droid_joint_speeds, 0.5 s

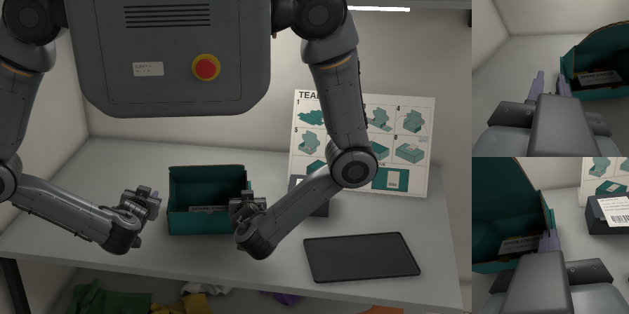R joints 2 20 -91 71 77 -16 41, 328 -116 103, 95 1 -33, 1 -100 0, 2. L joints -9 29 -78 89 71 -7 14, 299 147 144, 95 -4 -32, -13 -95 -27, 27. Torso joints 667. Base. Camera -990 -120 994, 87 2 -50, 0 -100 -3

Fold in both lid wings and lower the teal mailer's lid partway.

[0.00, 0.00, 0.00, 0.00, 0.00, 0.00, 0.00, 1.00, 0.34, 0.52, 0.08, 1.04, -0.50, -1.05, -0.95, 0.21, 0.000, 0.000, 0.000, 0.000]
